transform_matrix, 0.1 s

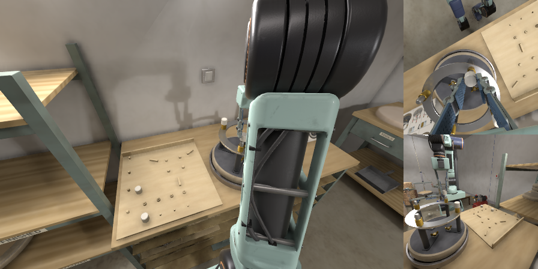R 425 -214 306, 0 1 -100, 22 97 1, 28. Base. Camera 2 108 681, 75 -25 -61, -31 -95 0
matrix: -0.975 0.222 0.002 0.425 0.222 0.975 0.006 -0.214 0.000 0.006 -1.000 0.306; gripper: 0.028
base: 0.000 0.000 0.000

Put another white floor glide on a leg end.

matrix: -0.975 0.222 0.010 0.426 0.222 0.975 0.003 -0.212 -0.009 0.005 -1.000 0.303; gripper: 0.000
